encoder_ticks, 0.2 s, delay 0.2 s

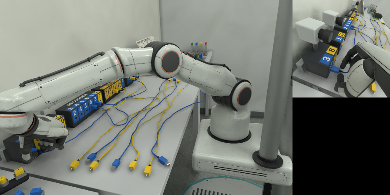R joints -49 54 48 -78 117 109, 652 408 31, 37 1 -93, 0 -100 -1, 7, tips 23 46 154, 26 86 156, 9 63 91, -14 60 81, -31 59 73. Torso joints 344. Base. Camera 86 826 429, 35 -87 -36, -94 -34 -8
1496,2660,2592,1163,3384,3283,7,23,46,154,26,86,156,9,63,91,-14,60,81,-31,59,73,344,0,0,2048

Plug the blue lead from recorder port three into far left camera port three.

1493,2654,2602,1162,3379,3289,8,24,46,154,26,87,156,9,62,104,-14,58,91,-31,57,82,344,0,0,2048
